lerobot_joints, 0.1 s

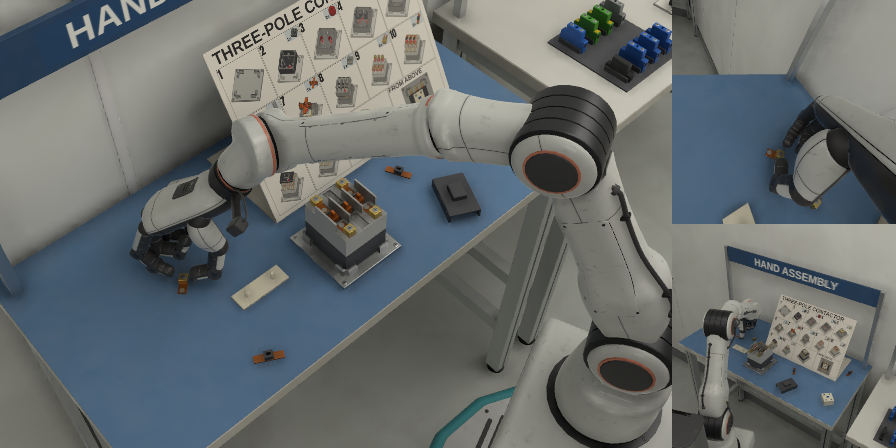R joints -4 21 97 25 36 -45, 710 140 8, -6 17 -98, 95 32 0, 9, tips 25 45 155, 25 88 157, 9 62 105, -14 58 94, -30 56 85. Torso joints 337. Base. Camera 148 713 1115, 28 -55 -79, -89 -45 0
{"j1.pos": -3.7, "j2.pos": 21.2, "j3.pos": 97.2, "j4.pos": 24.6, "j5.pos": 36.2, "j6.pos": -45.1, "grip.pos": 7, "thumb_x.pos": 24.6, "thumb_y.pos": 44.8, "thumb_z.pos": 154.7, "index_x.pos": 24.9, "index_y.pos": 88.4, "index_z.pos": 156.9, "middle_x.pos": 8.8, "middle_y.pos": 61.9, "middle_z.pos": 105.3, "ring_x.pos": -13.8, "ring_y.pos": 57.5, "ring_z.pos": 94.0, "little_x.pos": -30.0, "little_y.pos": 55.6, "little_z.pos": 84.8, "t1.pos": 336.6, "forward.pos": 0.0, "left.pos": 0.0, "turn_left.pos": 0.0}

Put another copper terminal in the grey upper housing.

{"j1.pos": -3.7, "j2.pos": 21.2, "j3.pos": 97.2, "j4.pos": 24.6, "j5.pos": 36.2, "j6.pos": -45.1, "grip.pos": 2, "thumb_x.pos": 24.5, "thumb_y.pos": 49.4, "thumb_z.pos": 154.8, "index_x.pos": 25.7, "index_y.pos": 83.7, "index_z.pos": 156.9, "middle_x.pos": 8.8, "middle_y.pos": 61.9, "middle_z.pos": 105.4, "ring_x.pos": -13.8, "ring_y.pos": 57.5, "ring_z.pos": 93.9, "little_x.pos": -30.1, "little_y.pos": 55.6, "little_z.pos": 84.7, "t1.pos": 336.7, "forward.pos": 0.0, "left.pos": 0.1, "turn_left.pos": 0.0}
